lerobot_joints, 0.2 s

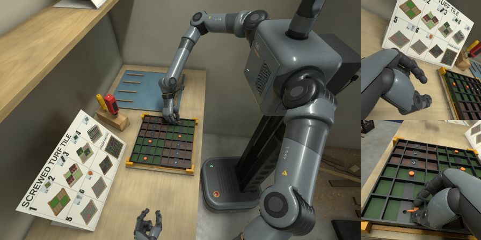R joints 61 58 -93 99 120 -34 -31, 436 -103 916, -43 12 -90, 41 91 -8, 1, tips 17 34 124, 25 59 125, 6 44 75, -13 40 67. L joints 36 68 -83 48 10 67 134, 543 404 1009, -16 -90 -41, -98 10 18, 11, tips 17 -27 123, 25 -65 125, 6 -44 75, -13 -40 67. Torso joints 828. Base. Camera 448 561 1726, -3 -63 -77, -100 5 0
{"right_j1.pos": 60.9, "right_j2.pos": 58.1, "right_j3.pos": -92.7, "right_j4.pos": 99.4, "right_j5.pos": 120.0, "right_j6.pos": -33.8, "right_j7.pos": -31.1, "right_grip.pos": 1, "right_thumb_x.pos": 17.2, "right_thumb_y.pos": 34.3, "right_thumb_z.pos": 124.0, "right_index_x.pos": 24.6, "right_index_y.pos": 59.1, "right_index_z.pos": 124.9, "right_middle_x.pos": 5.6, "right_middle_y.pos": 43.6, "right_middle_z.pos": 75.2, "right_ring_x.pos": -13.1, "right_ring_y.pos": 40.1, "right_ring_z.pos": 66.7, "left_j1.pos": 35.7, "left_j2.pos": 68.3, "left_j3.pos": -82.6, "left_j4.pos": 47.7, "left_j5.pos": 9.5, "left_j6.pos": 67.4, "left_j7.pos": 133.7, "left_grip.pos": 11, "left_thumb_x.pos": 16.8, "left_thumb_y.pos": -27.2, "left_thumb_z.pos": 123.3, "left_index_x.pos": 25.2, "left_index_y.pos": -65.3, "left_index_z.pos": 124.9, "left_middle_x.pos": 5.6, "left_middle_y.pos": -44.0, "left_middle_z.pos": 74.6, "left_ring_x.pos": -13.1, "left_ring_y.pos": -40.5, "left_ring_z.pos": 66.7, "t1.pos": 827.5, "forward.pos": 0.0, "left.pos": 0.0, "turn_left.pos": 0.0}

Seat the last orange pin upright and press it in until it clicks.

{"right_j1.pos": 60.6, "right_j2.pos": 57.6, "right_j3.pos": -92.4, "right_j4.pos": 98.7, "right_j5.pos": 120.1, "right_j6.pos": -34.3, "right_j7.pos": -31.8, "right_grip.pos": 1, "right_thumb_x.pos": 17.2, "right_thumb_y.pos": 34.0, "right_thumb_z.pos": 124.1, "right_index_x.pos": 25.0, "right_index_y.pos": 59.2, "right_index_z.pos": 124.9, "right_middle_x.pos": 5.6, "right_middle_y.pos": 43.7, "right_middle_z.pos": 75.3, "right_ring_x.pos": -13.3, "right_ring_y.pos": 40.3, "right_ring_z.pos": 66.0, "left_j1.pos": 35.7, "left_j2.pos": 68.2, "left_j3.pos": -82.6, "left_j4.pos": 47.6, "left_j5.pos": 9.5, "left_j6.pos": 67.4, "left_j7.pos": 133.7, "left_grip.pos": 11, "left_thumb_x.pos": 16.2, "left_thumb_y.pos": -26.4, "left_thumb_z.pos": 123.1, "left_index_x.pos": 25.3, "left_index_y.pos": -65.8, "left_index_z.pos": 124.8, "left_middle_x.pos": 5.6, "left_middle_y.pos": -44.0, "left_middle_z.pos": 73.9, "left_ring_x.pos": -13.1, "left_ring_y.pos": -40.5, "left_ring_z.pos": 66.8, "t1.pos": 827.5, "forward.pos": 0.0, "left.pos": 0.0, "turn_left.pos": 0.0}
